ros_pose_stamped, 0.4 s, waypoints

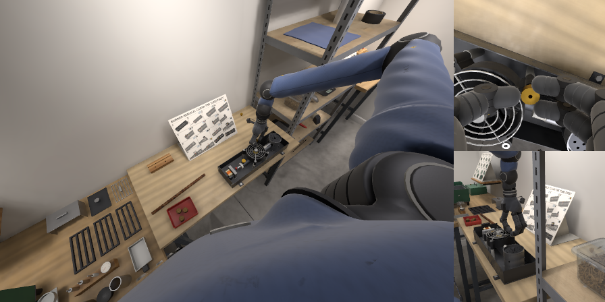R 611 -461 953, 0 0 -100, 51 -86 0, 13, tips 0 -22 158, 15 12 160, -15 16 160. Base. Head -24 55. Camera 122 -39 1724, 52 -23 -82, -41 -91 0
pose: {position: {x: 0.6110, y: -0.4611, z: 0.9526}, orientation: {x: -0.965, y: -0.263, z: -0.001, w: 0.000}}
gripper: {position: 0.0132}
thumb: {thumb_x: 0.0000, thumb_y: -0.0216, thumb_z: 0.1583}
index: {index_x: 0.0152, index_y: 0.0118, index_z: 0.1605}
middle: {middle_x: -0.0152, middle_y: 0.0164, middle_z: 0.1601}
base: {forward: 0.0000, left: 0.0000, turn_left: 0.000}
head: {pan: -0.417, tilt: 0.957}

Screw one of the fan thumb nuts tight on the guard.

pose: {position: {x: 0.6108, y: -0.4610, z: 0.9527}, orientation: {x: -0.965, y: -0.263, z: -0.001, w: 0.000}}
gripper: {position: 0.0000}
thumb: {thumb_x: 0.0000, thumb_y: -0.0147, thumb_z: 0.1558}
index: {index_x: 0.0152, index_y: 0.0078, index_z: 0.1581}
middle: {middle_x: -0.0152, middle_y: 0.0106, middle_z: 0.1578}
